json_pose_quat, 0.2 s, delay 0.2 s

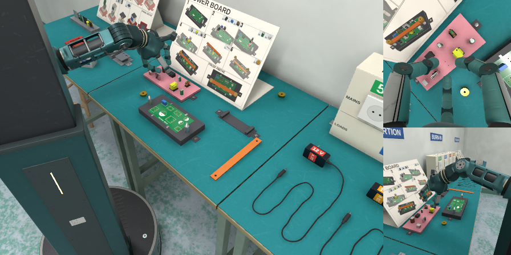R 163 -413 101, 8 -41 -91, -62 69 -36, 34, tips 0 -25 153, 22 12 153, -22 13 152. Base. Camera -780 -198 754, 67 -22 -71, -33 -94 -2
{"arm": {"position": [0.163, -0.413, 0.101], "rotation": [0.033, 0.332, -0.919, 0.210], "gripper": 0.034, "thumb": [0.000, -0.025, 0.153], "index": [0.022, 0.012, 0.153], "middle": [-0.022, 0.013, 0.152]}, "base": [0.000, 0.000, 0.000]}

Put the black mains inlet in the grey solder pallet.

{"arm": {"position": [0.220, -0.455, 0.072], "rotation": [-0.004, 0.223, -0.973, 0.057], "gripper": 0.036, "thumb": [0.000, -0.026, 0.153], "index": [0.023, 0.013, 0.153], "middle": [-0.023, 0.013, 0.152]}}
